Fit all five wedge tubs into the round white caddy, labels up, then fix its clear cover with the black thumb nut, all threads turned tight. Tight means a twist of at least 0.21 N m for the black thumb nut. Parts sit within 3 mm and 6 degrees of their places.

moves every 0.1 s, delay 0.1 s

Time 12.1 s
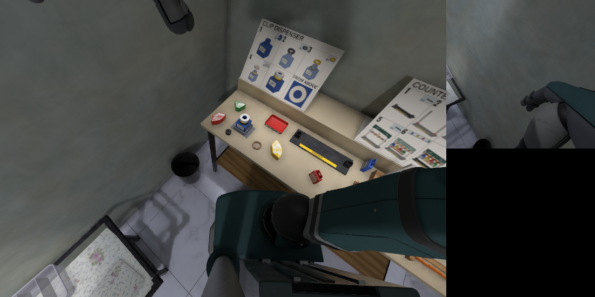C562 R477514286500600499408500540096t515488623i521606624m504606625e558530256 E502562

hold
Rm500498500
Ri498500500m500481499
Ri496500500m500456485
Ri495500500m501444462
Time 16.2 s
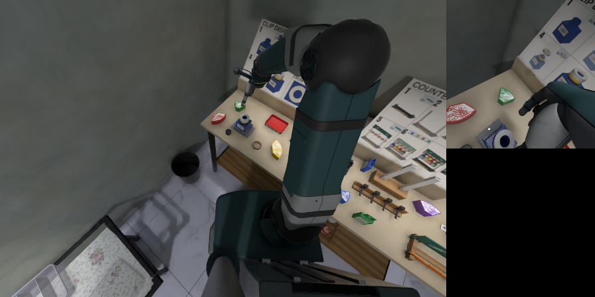C562 R524651395470594483535527590041t515508624i515585625m506543574e539540304 E502562

R511523515519508505500
R506510506514505503500
R503502501507502502500
R501500501
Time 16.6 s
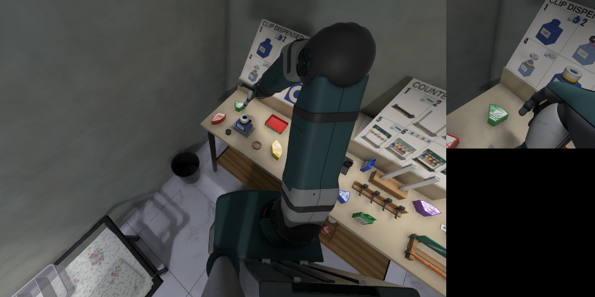C562 R528659402464593507543509590041t515508624i515585625m506543574e540544311 E502562

hold
R500500500500500500500
R500502505500501501500
R498505515500502502500
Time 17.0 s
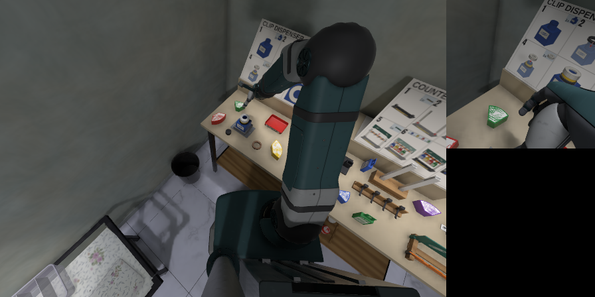C562 R528659402464593508544509590041t515508624i515585625m506543574e540544311 E502562

R495511525500503503500
R493516533500503503500
R493521535500502503500
R494525535500502502500
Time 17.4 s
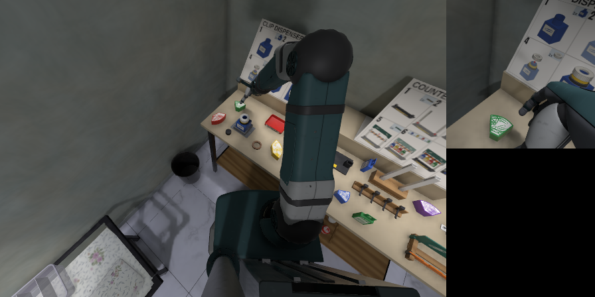C562 R525665413461591509547511588041t515508624i515585625m506543574e539550319 E502562

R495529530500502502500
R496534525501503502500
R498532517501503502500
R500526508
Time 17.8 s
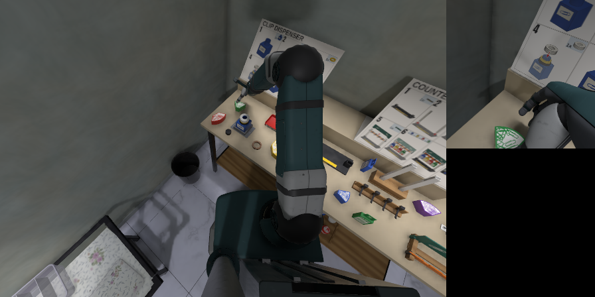C562 R523678425458590510549513586041t515508624i515585625m506543574e538563331 E502562

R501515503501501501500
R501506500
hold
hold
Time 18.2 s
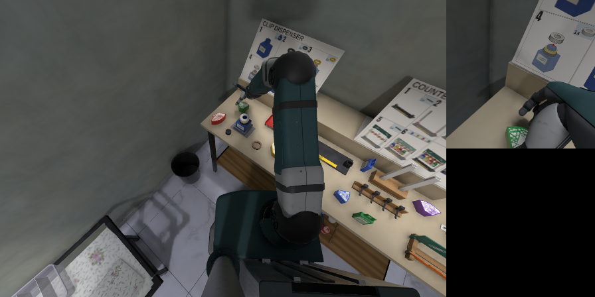C562 R523683427457590511550513585041t515508624i515585625m506543574e537569335 E502562

hold
R500500500
R500500501500499499500t500498500i500503500
R501500503500494495500
R504499506500487490500
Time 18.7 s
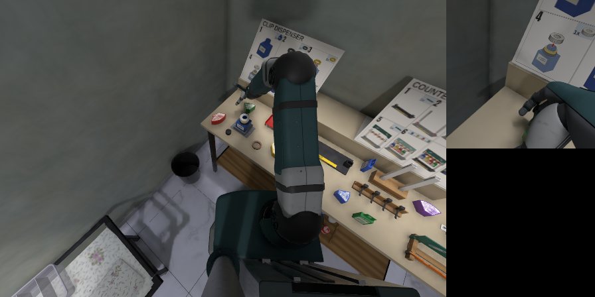C562 R523683427457590511550513586041t515508624i515585625m506543574e538569335 E502562

R511499515501481484500
R518499523501476480500
R520500526501473478500
R518500524501474479500
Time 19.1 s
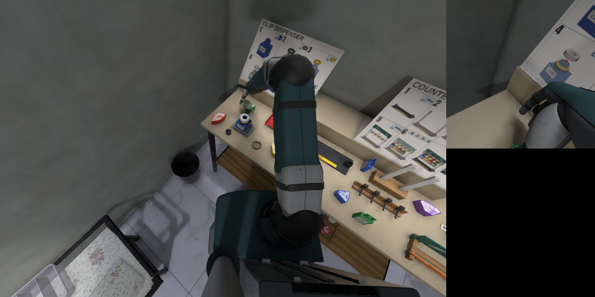C562 R528683433476597503527504596044t515506624i515588625m506543574e539573337 E502562

R511500515501480484500
R505499506500487490500
R501499501500494495500
hold
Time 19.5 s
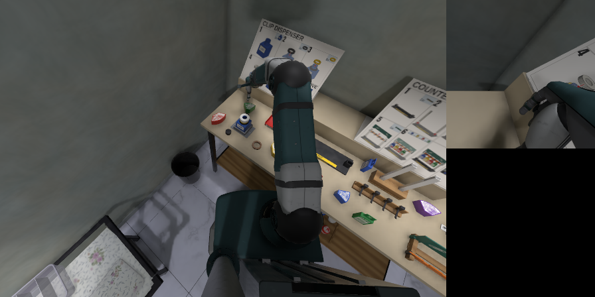C562 R534683439500600500497500600044t515506624i515588625m506543574e540578340 E502562

hold
R501500499500500500500
R501500492501498499500
R502500483501496497500
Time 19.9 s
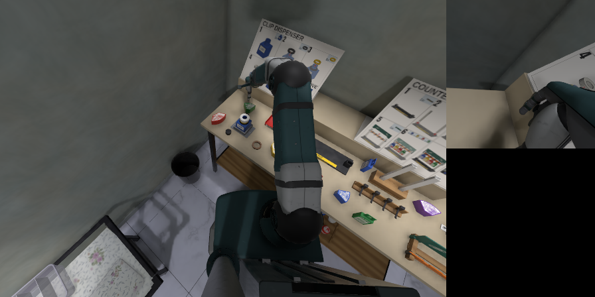C562 R534683439502600500495500600044t515506624i515588625m506543574e540578340 E502562

R503500472500495496500
R504500466500495496500
R503500472500496497500
R502500483500497497500
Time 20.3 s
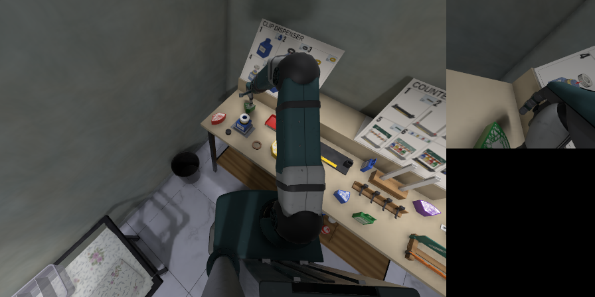C562 R536683427507600502488499599044t515506624i515588625m506543574e541570336 E502562

R501501492
hold
hold
hold
R499505500500499500500
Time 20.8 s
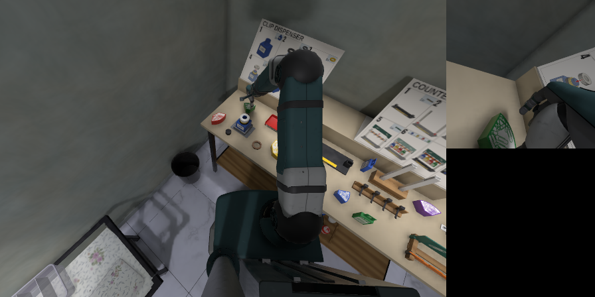C562 R536684424509600502486499599044t515506624i515588625m506543574e541567334 E502562

R499510500500499499500
R500513500
R500514500
R500514500500500500500
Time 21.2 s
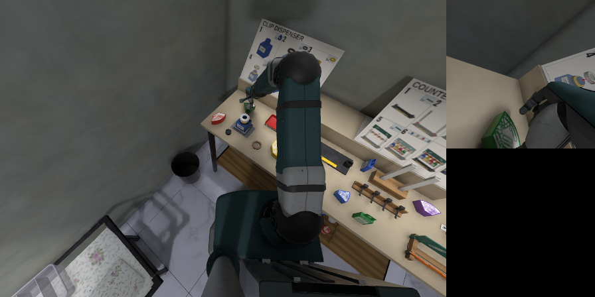C562 R536687424510600502485500599044t515506624i515588625m506543574e541570335 E502562

R500514500
R500511500
R500508500
R500504500
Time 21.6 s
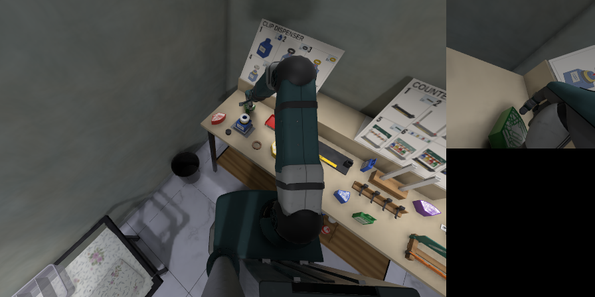C562 R536693424510600501485500599044t515506624i515588625m506543574e540573338 E502562

hold
R500500500
hold
Rt500505500i500494500
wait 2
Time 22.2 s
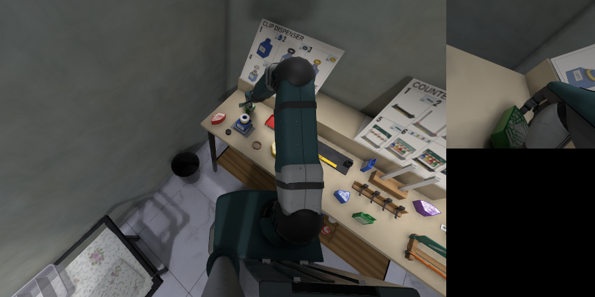C562 R536694424509600502485500599043t515507624i515587625m506543574e540574338 E502562

Rt500504500i500495500
Rt500504500i500495500
Ri500495500
Rt499500500i500499500
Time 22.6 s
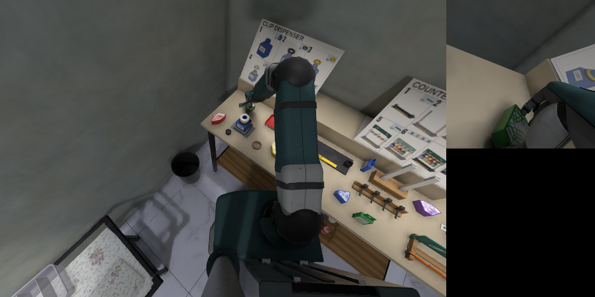C562 R536694424509600502485500599034t515512624i515580625m506543574e540574338 E502562

Rt500504500i500495500m500500499
Rt501509499i501491499m500500497
Rt501511499i501490499
Rt501512499i501489499m500500497
